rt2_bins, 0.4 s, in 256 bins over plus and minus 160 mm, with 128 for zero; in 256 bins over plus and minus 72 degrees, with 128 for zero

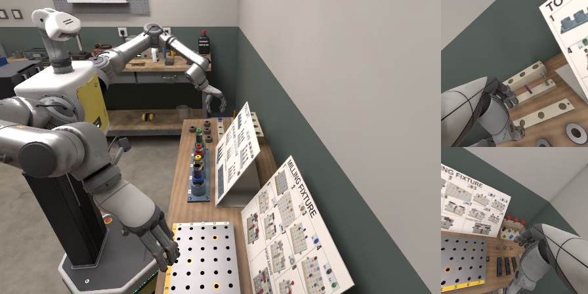R 413 -617 294, 0 0 -100, 81 -59 0, 104, tips 9 -10 133, 25 112 135, 7 113 135, -11 113 131. L 622 319 142, 0 0 -100, -99 -13 0, 48, tips 13 -19 134, 25 -83 136, 7 -83 135, -11 -84 131. Base. Camera 524 -953 735, 8 83 -55, 100 -10 0

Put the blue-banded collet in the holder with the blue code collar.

0 128 128 128 128 128 128 0 128 128 128 128 128 128 128 128 128 128 128 128 146 193 96 128 128 132 137 128 128 128 128 128 128 128 128 128 128 128 128 128 128 128
